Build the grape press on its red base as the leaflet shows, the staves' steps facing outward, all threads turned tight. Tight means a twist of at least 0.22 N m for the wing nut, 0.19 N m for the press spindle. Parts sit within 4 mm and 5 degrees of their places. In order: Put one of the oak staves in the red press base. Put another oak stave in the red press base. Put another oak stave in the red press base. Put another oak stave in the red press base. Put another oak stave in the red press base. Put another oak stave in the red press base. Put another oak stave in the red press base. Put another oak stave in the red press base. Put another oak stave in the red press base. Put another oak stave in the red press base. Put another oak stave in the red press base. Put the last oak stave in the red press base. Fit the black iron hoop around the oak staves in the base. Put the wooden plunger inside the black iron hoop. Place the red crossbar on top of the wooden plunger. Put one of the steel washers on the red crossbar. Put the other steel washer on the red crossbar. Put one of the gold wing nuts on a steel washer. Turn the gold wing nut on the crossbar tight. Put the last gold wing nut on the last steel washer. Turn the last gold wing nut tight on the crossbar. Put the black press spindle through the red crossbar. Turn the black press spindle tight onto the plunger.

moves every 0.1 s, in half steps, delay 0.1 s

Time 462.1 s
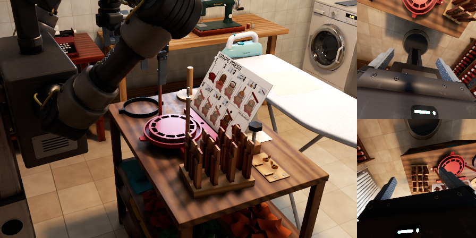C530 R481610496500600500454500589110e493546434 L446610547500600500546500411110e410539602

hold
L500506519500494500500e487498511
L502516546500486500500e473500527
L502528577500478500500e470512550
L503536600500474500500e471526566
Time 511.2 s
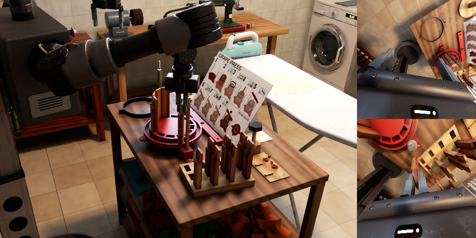C530 R502660538500600499596500471010e511567483 L426620650500600500595500470110e366539661

R483502629502584499500e479514624
R491506631502582499500e473520620
R496508632502582499500e464522618
R498510633502582499500e450514621
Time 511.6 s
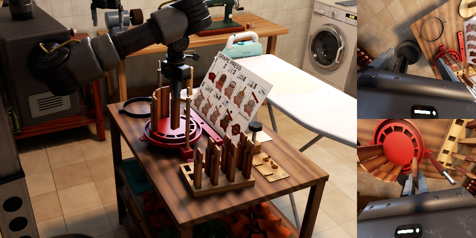C530 R498660564500600499563500423010e507569508 L426620650500600500595500470110e366539661

R499510635502582499500e440518622
R500508630501578497500
R500510618501572497500
R502522579502550499500
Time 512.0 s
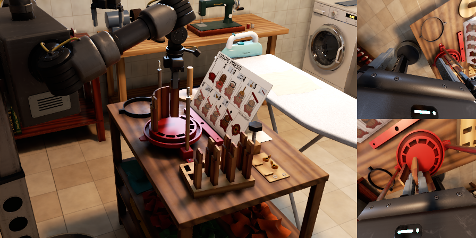C530 R497662591499600499512499401010e495573533 L426620650500600500595500470110e365539661

R504532539502526499500
R505526509
hold
hold
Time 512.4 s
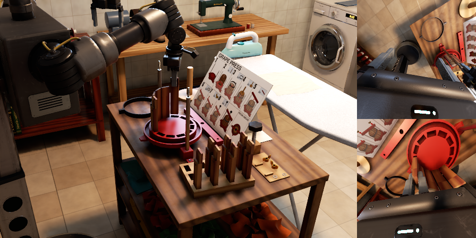C530 R497667602499600500489500401010e489580543 L426620650500600500595500470110e365539661

hold
hold
hold
R502508499
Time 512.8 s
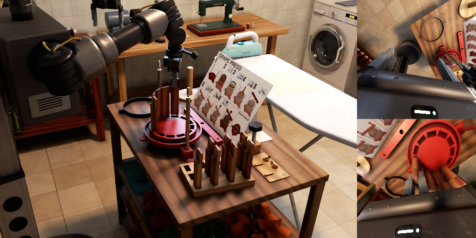C530 R498667602499600500489500401010e489581543 L426620650500600500595500470110e365539661

R502514499
R500516500
R498514501
R498514501
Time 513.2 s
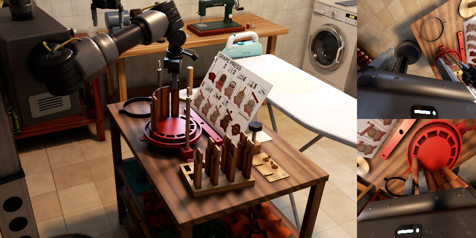C530 R498669602499600500489500401010e489582543 L426620650500600500595500470110e365539661

R499512498
R499508498
hold
hold
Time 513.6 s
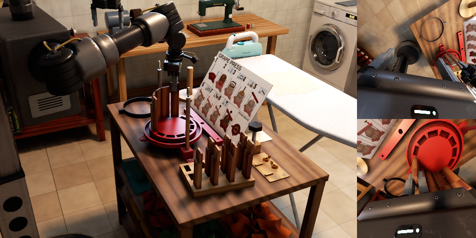C530 R498672602499600500489500401010e489584544 L426620650500600500595500470110e365539661

R500498500
hold
R500504500
R500512500
R500520500
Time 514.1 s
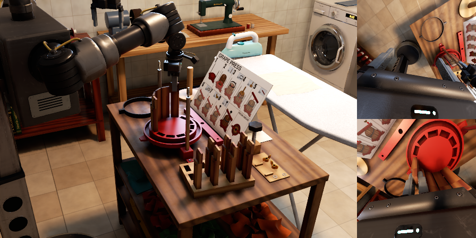C530 R498672602499600500489500401010e489584544 L426620650500600500595500470110e365539661

R500522500
R500518500
hold
R500504500500502500516
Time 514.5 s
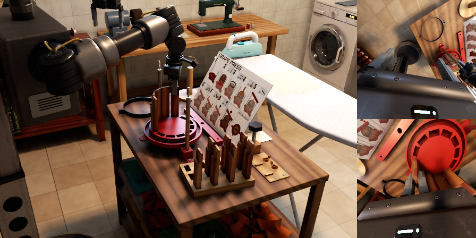C530 R498676602499600500489500401010e489587544 L426620650500600500595500470110e365539661

hold
R500504500500500500500
hold
hold
hold
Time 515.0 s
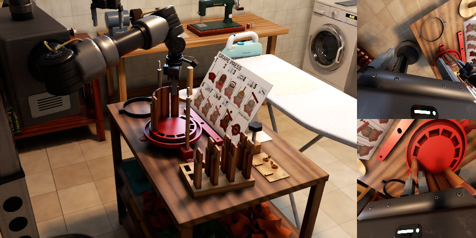C530 R498676602500600500489500401010e489587544 L426620650500600500595500470110e365539661

hold
hold
R499480498
R499450498
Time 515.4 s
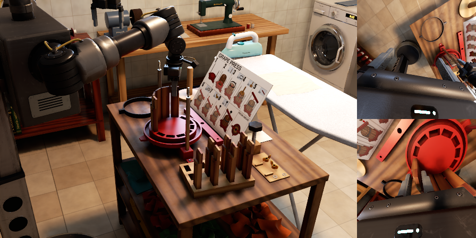C530 R498676602500600500489500401026e489587544 L426620650500600500595500470110e365539661

R508428485500490500500
R521428460500474500500
R538444429500452500500
R552468401500434500500e551446410
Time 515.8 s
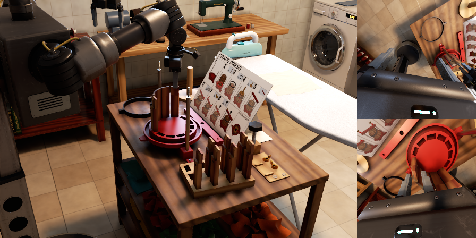C530 R499665599500600500496500400026e491578540 L426620650500600500595500470110e365539661

R560486386498424501500
R563492381498422501500
R559494382498420501500
R556496381498418501500
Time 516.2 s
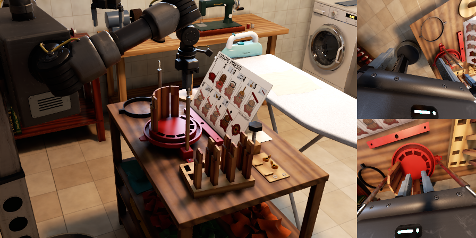C530 R511660578500600500545500411026e501569520 L427620650500600500595500470110e365539661

R550504379499418503500
R545512377501420502500e531496387
R536520377500420500500e534520382
R529528375500420500500e527528382
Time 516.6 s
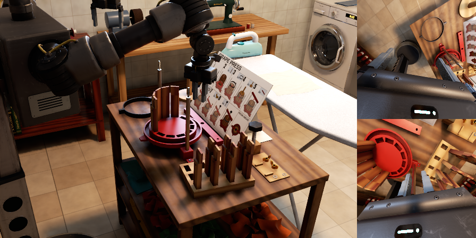C530 R521661554500600500586500449026e508565498 L426620650500600500595500470110e365539661

R524534373498418501500e520534384
R521534374498418501500e510530388
R516538392500430500500e507542397
R512544419500448500500e505544425
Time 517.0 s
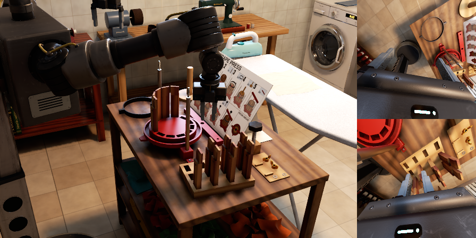C530 R526667528500600500600500503026e512571474 L427620650500600500595500470110e365539661

R508540451498468501500
R505520482
hold
hold
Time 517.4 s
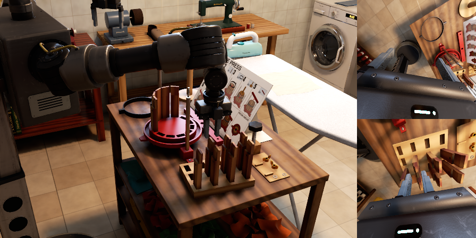C530 R528674516500600500596500529026e513578464 L427620649500600500595500470110e365539661

hold
hold
hold
R500524500
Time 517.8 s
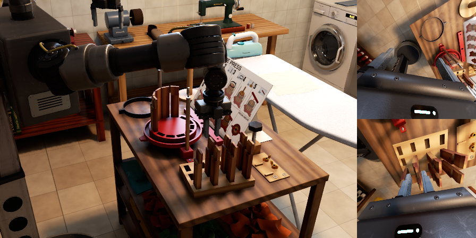C530 R528674517500600499596500529026e513578464 L426620650500600500595500470110e365539661

R501548502
R500562500500498500500
R500556500502498499474e508548498
R499536498e505542496
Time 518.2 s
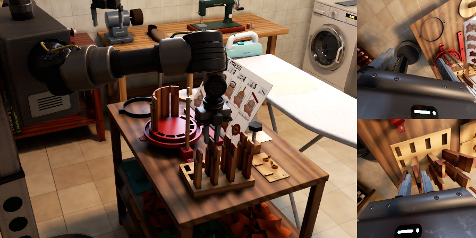C530 R528681517500600499596500529026e514582466 L426620650500600500595500470110e365539661

R499514498
hold
R498494501
R498468501
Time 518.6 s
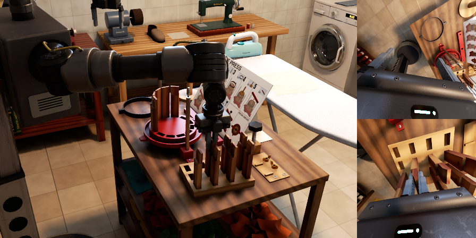C530 R528686516500600500596500529010e515588465 L426620650500600500595500470110e365539661

R501438502500502500500
R498416507500506500500
R493408519500516500500
R486418549500540500500
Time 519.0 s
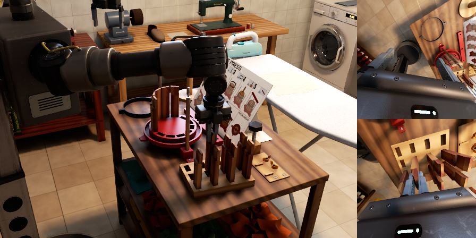C530 R528676517500600500596500528010e514582463 L427620650500600500595500470110e365539661

R482436575498564501500e496452566
R479464586498574501500e496458581
R479484586500574500500e498478578
R474496596500586500500e500502586
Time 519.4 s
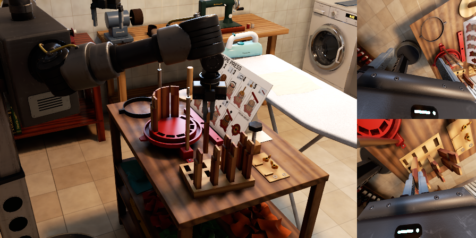C530 R525663529500600500600500491010e513573474 L426620650500600500595500470110e365539661

R470500610500598500500e494502605
R467502620502606499500e485500618
R468500624501608497500e478502616
R466498624501608497500e470502617
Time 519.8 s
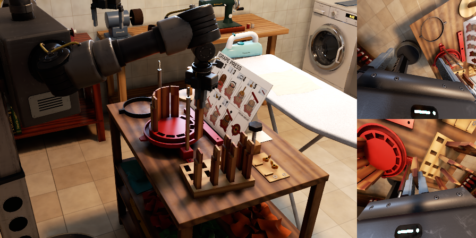C530 R519662551499600500573500432010e511572494 L427620649500600500595500470110e365539661

R466498622502608499500e464510618
R468498622502610499500e454508618
R469500619502610499500e447518618
R470500617500604500500e437516612
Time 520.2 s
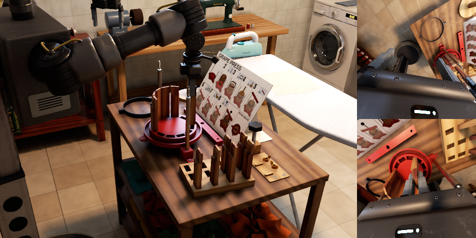C530 R513662576500600500505500400010e504574518 L426620650500600500595500470110e365539661

R470504610502596499500e434524607
R478518576502568499500
R489530537501534497500
R501524508502512499500
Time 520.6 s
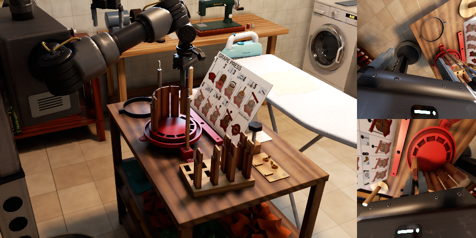C530 R507664597499600500445500417010e492579539 L426620650500600500595500470110e365539661

hold
hold
hold
hold
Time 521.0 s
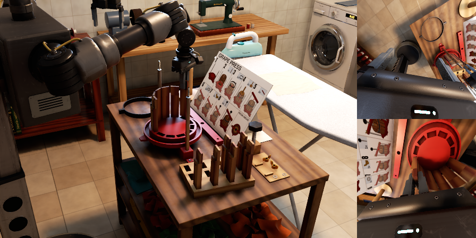C530 R507667598500600501440500420010e492581540 L427620650500600500595500470110e365539661

hold
R498506501
R498512501
R498516501
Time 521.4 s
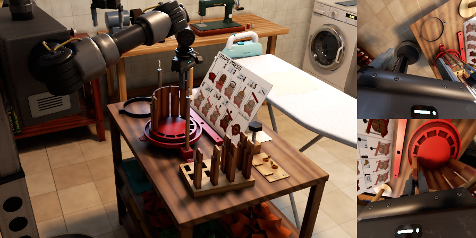C530 R507667599500600501440500420010e492582540 L426620650500600500595500470110e365539661

R500514500
R500514500
R500512500
R498508501500500500500
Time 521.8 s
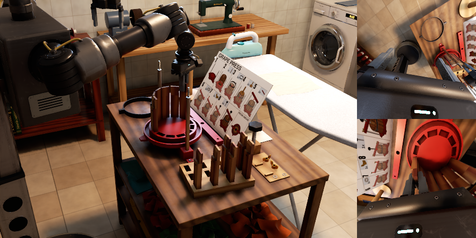C530 R507670599500600500440500420010e492584541 L426620650500600500595500470110e365539661

hold
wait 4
R498500501501500502500
hold
hold
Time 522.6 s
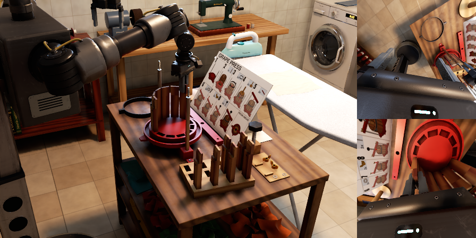C530 R507671599500600500440500420010e492585541 L426620650500600500595500470110e365539661

R498508501
R498518501
R498522501
R498522501
